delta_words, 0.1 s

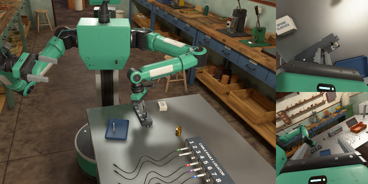R -336 411 843, 99 17 2, -2 20 -98, 110. L 53 742 1050, 24 96 -12, -42 -1 -91, 10. Camera 792, 2 51 86, 100 -4 0

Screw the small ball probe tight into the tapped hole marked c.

R right 0 tipaway 0 L left 1 down 1 near 3 ccw 24
